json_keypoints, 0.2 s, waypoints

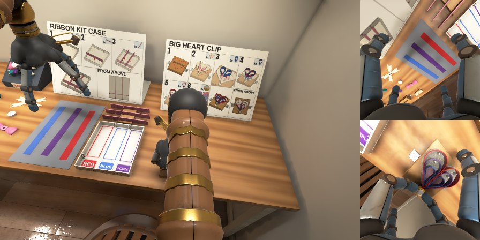R 321 -136 44, 0 0 -100, 7 -100 0, 19, tips 0 -19 162, 121 0 174, 0 19 162, -121 0 174. L 479 341 159, 0 0 -100, 0 -100 0, 195, tips 0 110 179, 110 0 179, 0 -110 179, -110 0 179. Camera 67 -150 569, 67 7 -74, 19 -98 8
{"right": {"points": [321.3, -136.7, 163.8, 319.7, -117.0, 43.8, 322.2, -155.8, 43.7], "thumb": [0.0, -19.3, 161.9], "index": [120.6, 0.1, 174.3], "middle": [-0.1, 19.2, 162.1], "ring": [-121.5, 0.0, 174.3]}, "left": {"points": [479.3, 341.1, 279.0, 479.0, 233.4, 158.9, 479.0, 448.8, 159.0], "thumb": [0.0, 109.8, 178.8], "index": [109.8, 0.0, 178.8], "middle": [0.0, -109.8, 178.8], "ring": [-109.8, 0.0, 178.8]}}

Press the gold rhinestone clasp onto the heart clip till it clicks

{"right": {"points": [321.3, -136.6, 163.5, 320.1, -124.3, 43.6, 321.7, -148.2, 43.5], "thumb": [0.0, -16.7, 160.3], "index": [120.7, 0.1, 174.2], "middle": [-0.2, 14.8, 159.6], "ring": [-121.1, 0.0, 174.5]}, "left": {"points": [479.1, 340.9, 278.9, 479.0, 233.3, 158.8, 479.0, 448.7, 159.0]}}
